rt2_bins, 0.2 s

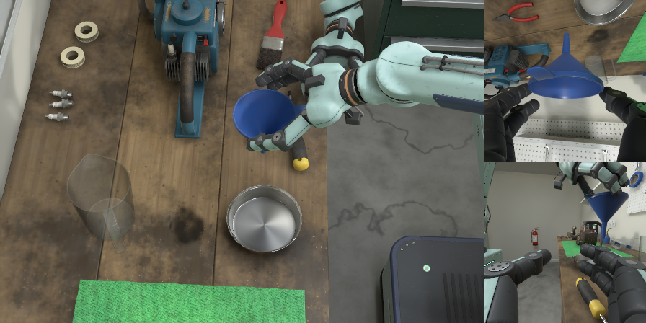R 517 -164 777, 9 99 12, 100 -9 -3, 45, tips 0 -35 177, 15 33 178, -15 33 178. L 658 -10 931, 76 -18 -62, 16 98 -8, 104, tips 0 67 176, 15 -63 178, -15 -56 178. Camera 659 766 1999, 3 -53 -85, -100 -5 0

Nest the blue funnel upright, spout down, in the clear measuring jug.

0 128 128 128 128 128 128 178 128 128 128 128 128 128 128 128 128 161 144 133 128 128 128 106 128 128 128 128 128 128 128 128 128
